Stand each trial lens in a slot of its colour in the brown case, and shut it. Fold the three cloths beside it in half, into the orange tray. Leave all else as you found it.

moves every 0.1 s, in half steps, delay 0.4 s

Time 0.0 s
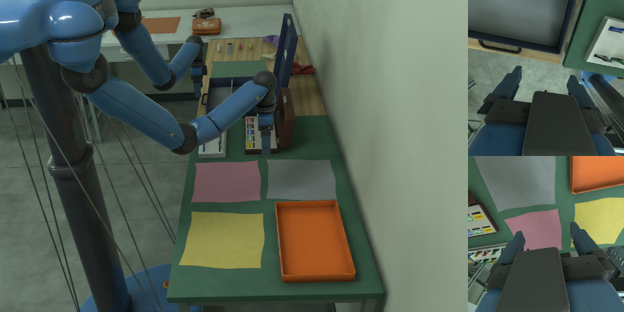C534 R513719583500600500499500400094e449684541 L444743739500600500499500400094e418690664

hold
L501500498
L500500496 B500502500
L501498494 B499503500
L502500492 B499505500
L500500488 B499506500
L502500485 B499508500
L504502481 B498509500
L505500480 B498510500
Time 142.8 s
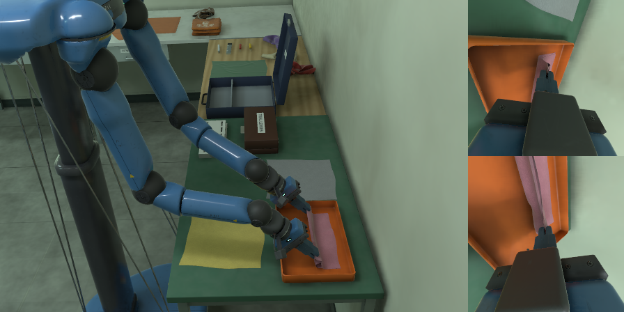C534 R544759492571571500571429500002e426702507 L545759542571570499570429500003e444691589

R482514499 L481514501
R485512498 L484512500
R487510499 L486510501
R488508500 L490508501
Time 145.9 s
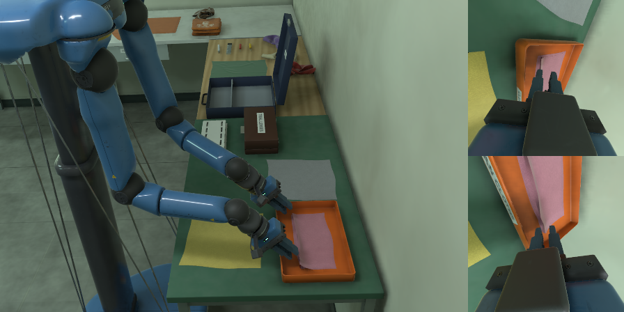C534 R528757492569572499572431499015e411704510 L529757543569572499572431499016e431698596

R489480503501500507500 L487478502501500507500
R490484501 L493484501
R495490502501502503500 L497490501501500503500
R497496501 L497496501
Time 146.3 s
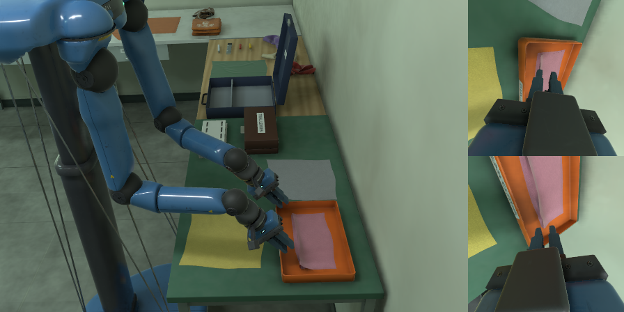C534 R525751493564576499576436499015e409704510 L526751543564577499577436499016e429699598

hold
hold
R492498502500500504517 L492500502500500504516
R480500503500500509500 L480500503500500509500
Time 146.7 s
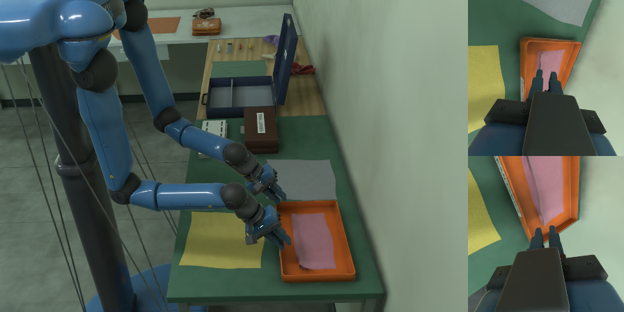C534 R523748493562579498578438498015e408704510 L524748544562579499579438498016e429699598

R469500503499500513500 L470500504499502513500
R459502504501502519500 L461502504501502519500
R446502506502502524500 L450502507502502524500
R436504508502502529500 L442502506501502528500
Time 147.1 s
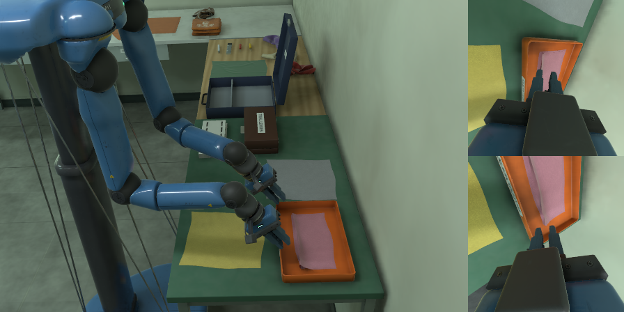C534 R522748493560580498580440498015e408704510 L523748544560580499580440499016e429699599

R432504508501502531500 L436504508501502531500
R429506508500502532500 L433506509502502533500
R429510508501502531500 L433510509501502531500
R430514507501504528500 L434514507501502528500
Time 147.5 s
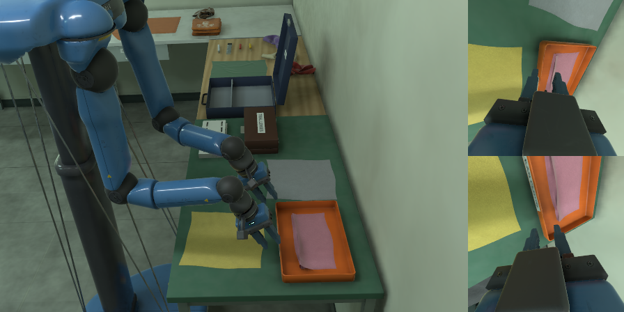C534 R511749494547588499588453497032e406704511 L513749545546589498588453497032e427700600

R432518508501504526500 L434520507501502526500
R433522509502502524500 L436522508502502524500
R433524509501500523500 L436524508503502523500
R436526508502500522500 L438526509502502522500
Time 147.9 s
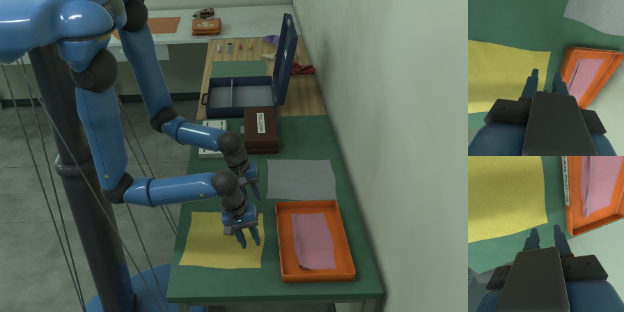C534 R496751496525597498597475495032e403704511 L498750547525597498597475495032e426701601

R446536506502502517500 L448536507500502516500
R460546505500502512500 L463546505500500512500
R480548503 L480546503
R493544501 L495542502
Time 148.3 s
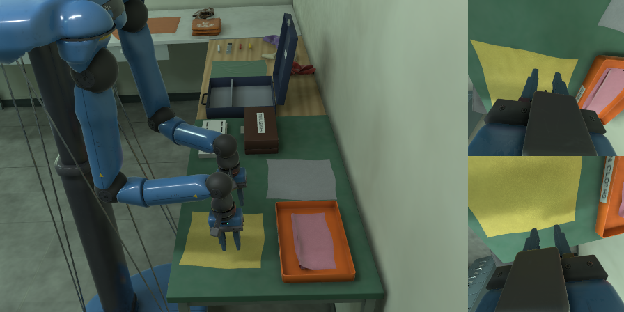C534 R481755498508600499600492494032e398704512 L484756548508600500599492493032e423702603

R500532500 L500534500
R500522500 L501522498
R500510500 L500510500
R500502500
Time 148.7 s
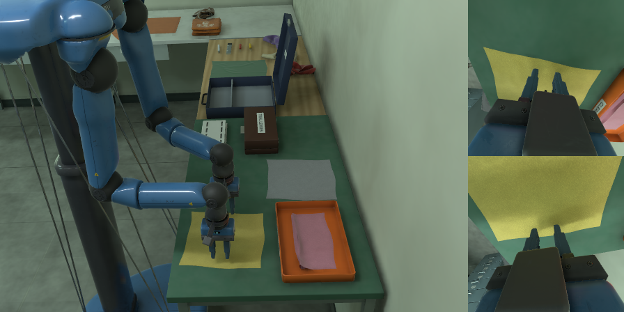C534 R473765499500600499600500493032e395704513 L477765549500600500600500493032e420702605

hold
hold
hold
R500500500502500501500
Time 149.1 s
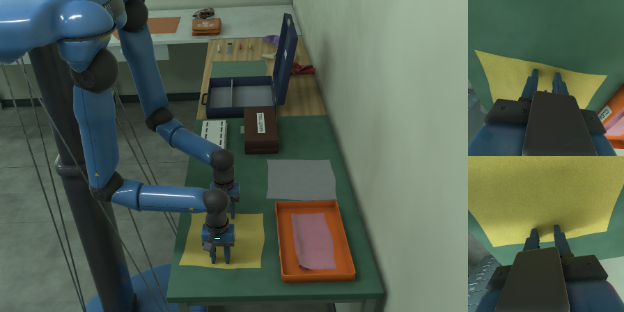C534 R473770498500600499600500493032e395704513 L477770549500600500600500493032e421702605

L501500498
hold
hold
L500498500
hold
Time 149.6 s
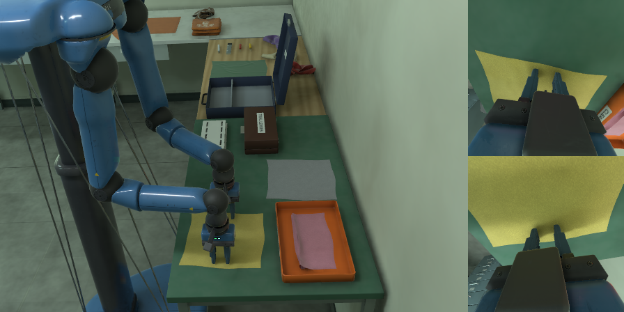C534 R473770498500600500600500493032e395704513 L477769549500600500600500493032e421702605

hold
L500500500
R500502500 L500504500
R500504500 L500506500
R500504500 L500504500
R500504500 L500504500
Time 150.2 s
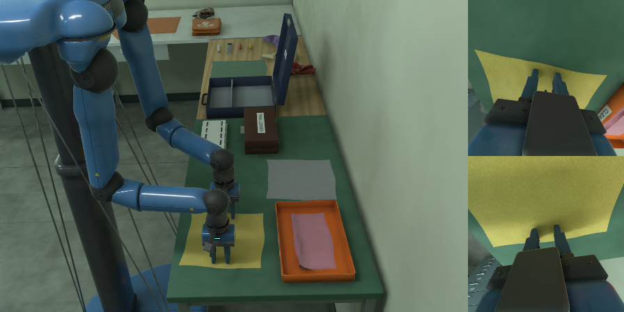C534 R473770498500600500600500493032e395704513 L477769549500600500600500493032e421702605

R500506500 L500506500
hold
hold
hold
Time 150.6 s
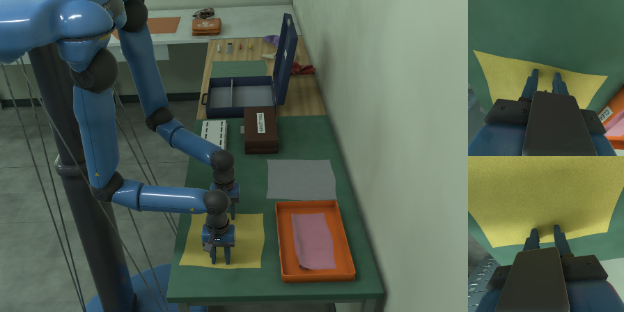C534 R473770498500600500600500493032e395704513 L477770549500600500600500493032e421702605

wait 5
R500504500500500500495 L500506500500500500495
hold
R500506500
R500506500500500500495 L500506500500500500495
R500506500500500500495
R500506500500500500495 L500506500500500500495
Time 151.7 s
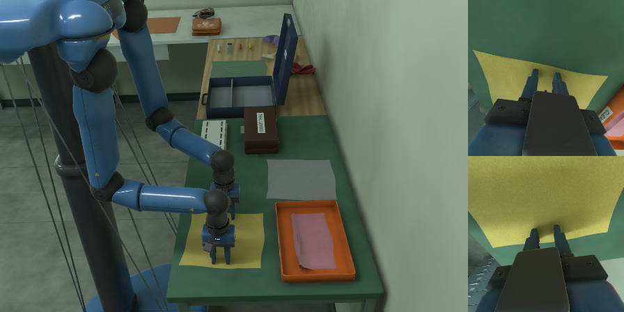C534 R473770498500600500600500493032e395704513 L477770549500600500600500493032e421702605

R500504500500500500495
R503504499500500500495 L500506500500500500495
R503506499501500498495
R500506500501500498495 L500506500500502500496
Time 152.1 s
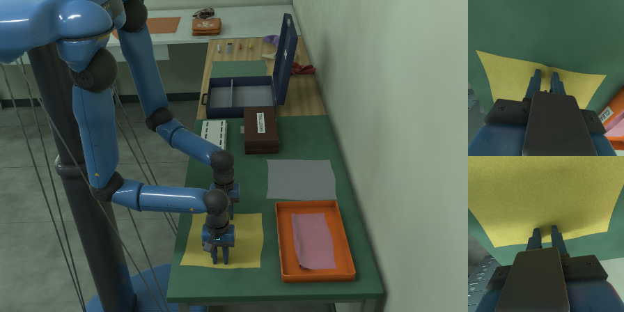C534 R473770498500600499600500493023e395704513 L477770549500600500600500493023e421702605

R500506500500500500495
R503504499500500500497 L500506500499500502497
R503504499500500500497
R503506499 L499506502500500500497
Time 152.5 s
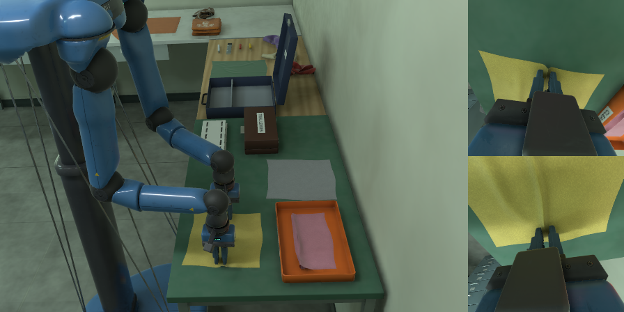C534 R473770498500600500600500492015e395704513 L477770549500600500600500493014e421702605

R500506500500500500497
hold
R500504500 L499504502
hold
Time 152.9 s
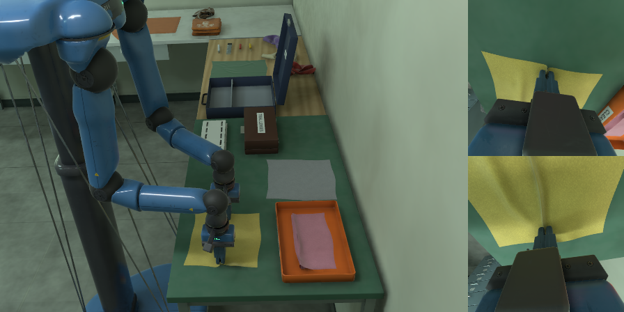C534 R473770498500600500600500492004e395704513 L477770549500600500600500493005e421702605

R500506500 L499506502502500501505
R500506500500500500505
hold
hold
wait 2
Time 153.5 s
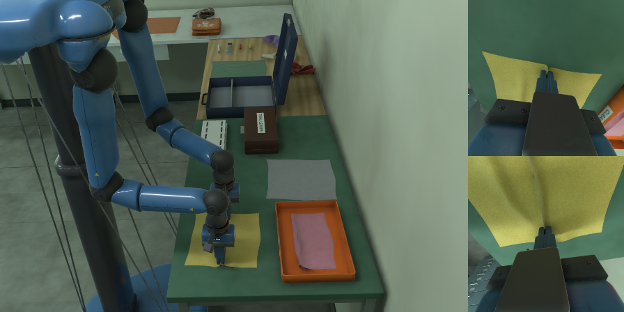C534 R473770498500600499600500492002e395704513 L477770549500600500600500493002e421702605

hold
hold
hold
hold
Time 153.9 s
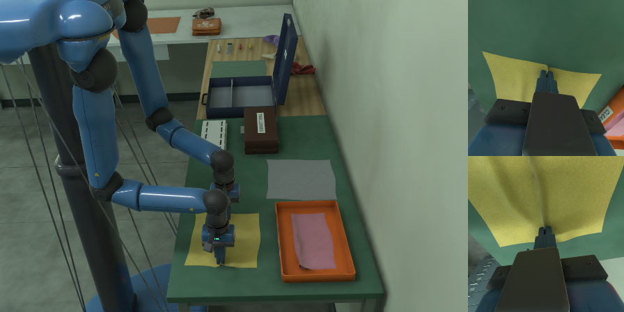C534 R473770498500600499600499492002e395704513 L477770549500600500600500493002e421702605

R500500500 L499500502500500500500
R500492500501500498500 L499494502
R500484500 L500484500499500497500
R500478500499500497500 L500478500500500496500
R500472500498500495500 L499472502500500496500
R500466500499500493500 L499468502500500496500
R500462500501500494500 L500462500501500494500
R500458500500500496500 L500458500499500493500
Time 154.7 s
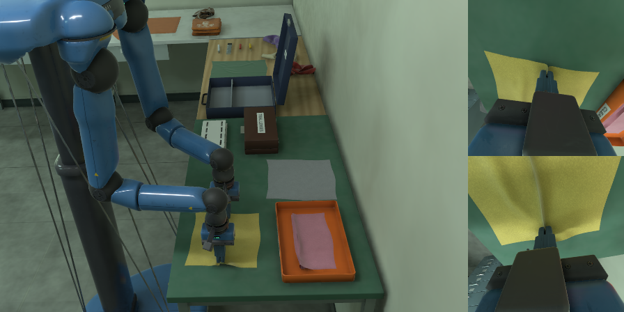C534 R473768498501600500600499492002e394704513 L478768549502600499600498493002e420703605

R500452500499500493500 L500454500499500493500
R500448500498500492500 L500448500499500493500
R504444500498500492500 L504442500500500491500
R510442499499500490500 L510442499500500488500
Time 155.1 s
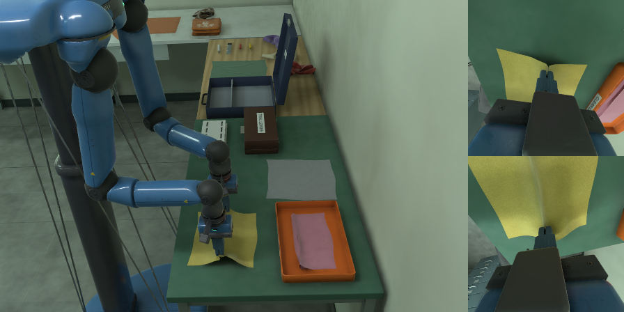C534 R473760499506600500600494492002e391703513 L477760549506600499600494493002e419703606

R525444496501498482500 L523444497498500483500
R538446494499498477500 L533446493499498477500
R545450493497498473500 L541450493499498474500
R550454493498498471500 L545454493499498472500
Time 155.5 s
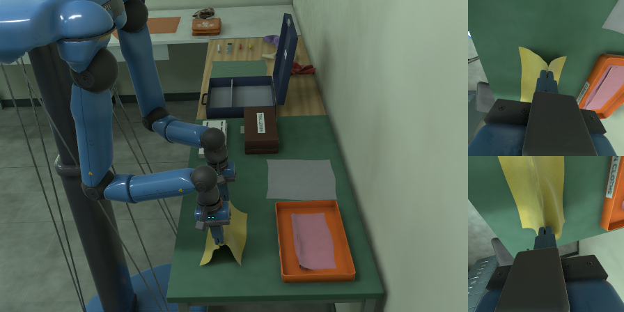C534 R474748499513599498599487493002e389703514 L478748549513599499599487493002e417703607

R552458493498498471500 L550458493498498471500
R556462495499498474500 L552462493499498474500
R560470495498498478500 L558470494498498478500
R563478494500498484500 L563478494498498483500
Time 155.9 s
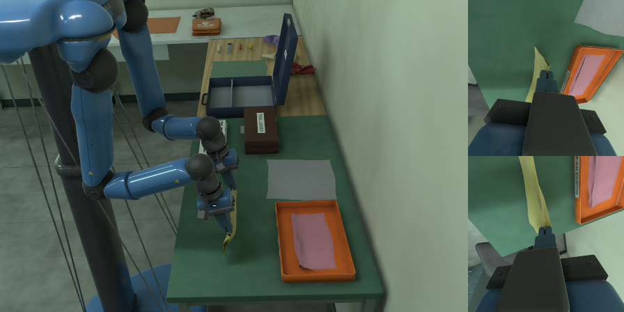C534 R483736497530595498595469494002e390703514 L486736548530595498595470494002e418703607

R566486493500498488500 L565486495501498487500
R567492494499498490500 L565492495500498491500
R568496497500498491500 L564496497499500493500
R568498497500500491500 L565498498499500490500
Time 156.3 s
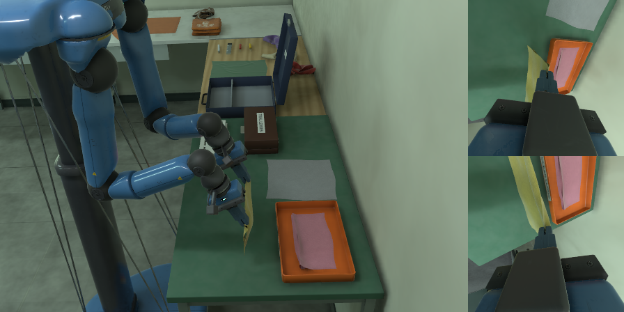C534 R495728496547588498588453496002e393703513 L498729546547588497588453496002e420702604

R566498496499500490500 L565498495499498490500
R565498495499498490500 L565498495500498491500
R565498495499498493500 L564500497500500491500
R566498496499500493500 L564500497499500490500
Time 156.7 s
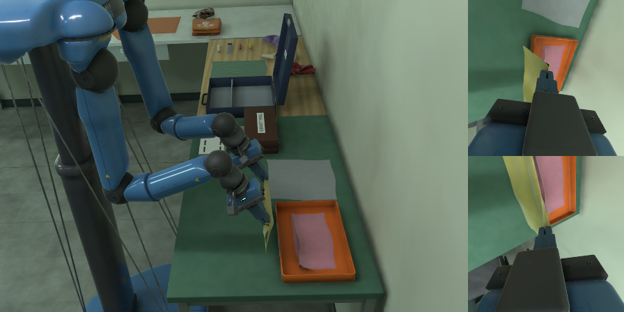C534 R511727495553585498585447497002e404704511 L513727545553585498585447497002e426700600

R566500496500500491500 L566498496498500492500
R566500496500498491500 L566498496499500493500
R566498496500498491500 L564498497500498491500
R566498496499500490500 L564498497500498491500
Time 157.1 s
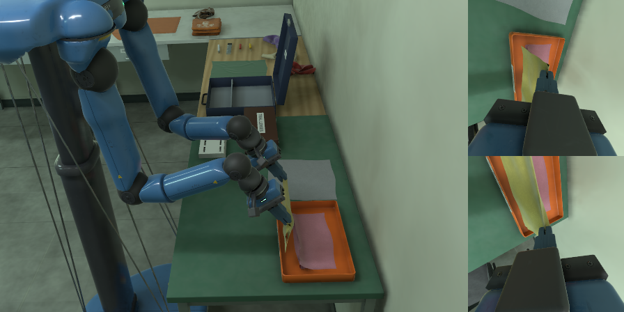C534 R526727494558581498581442498002e415704509 L527727544559581499581441498002e433698596

R564498497499500490500 L562500496500500491500
R564498497499500493500 L561500497499500493500
R559498496499498493500 L557498497499500493500
R552500497499498493500 L552500497499500493500
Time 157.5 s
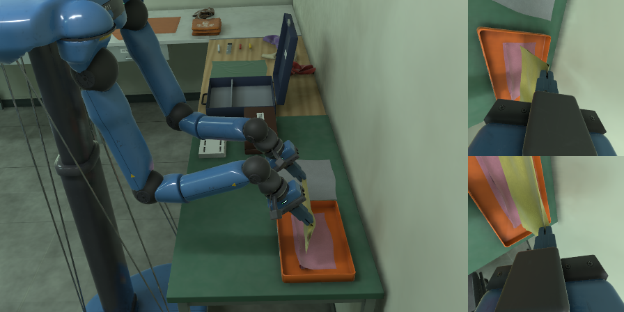C534 R541727493563577499577437499002e426702507 L542727544563577499577437499002e441694592

R543508497501500494500 L543508497499498493500
R536516497500500496500 L534516496498498495500
R524524498500500496500 L522524498
R513526501 L512528500499500497500
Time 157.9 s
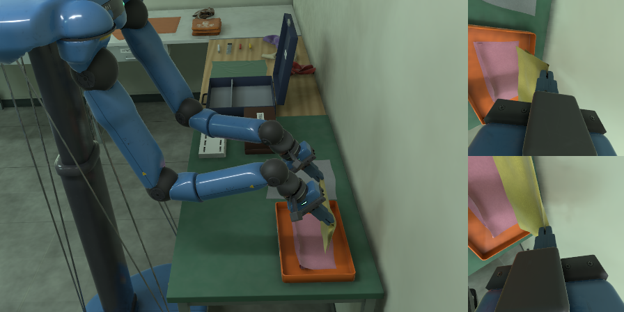C534 R555727492568574499574432500002e437699506 L556727543567574499574433499002e450688589

R504526500499500497500 L506526501
R502522501 L503522502
R500518500 L502518501501502498500
R500512500 L500512500
